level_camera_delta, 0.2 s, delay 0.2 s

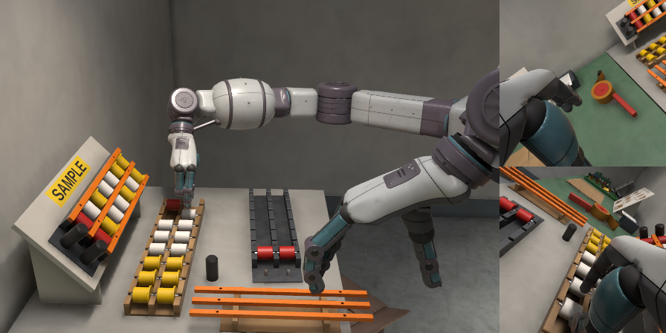R -160 648 1197, 1 99 -12, -1 -12 -99, 20, tips 21 30 153, 23 86 155, 8 55 93. L 156 392 525, 0 100 0, 100 0 -4, 119, tips 22 14 152, 30 -130 154, 6 -130 154. Base. Camera 726, 0 42 91, 100 0 0

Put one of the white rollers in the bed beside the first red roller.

R501504500501500501499t500500500i500500500m500500500 L500500500 B500500500
